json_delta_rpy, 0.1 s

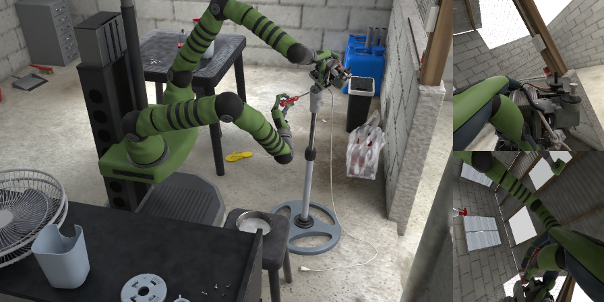R 595 130 845, 26 95 15, -61 5 79, 11, tips 6 33 146, 22 50 142, 4 68 144. L 744 260 938, 29 38 -88, -45 -75 -48, 83, tips 15 8 143, 23 -95 143, 5 -86 143. Camera 788 -1491 1712, -23 79 -56, 96 26 -3

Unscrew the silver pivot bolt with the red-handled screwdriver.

{"right": {"position": {"x": -1.5, "y": 0.7, "z": 1.7}, "rotation": {"roll": 5.9, "pitch": 9.2, "yaw": 0.6}, "grip": 0.00}, "left": {"grip": 0.58}}
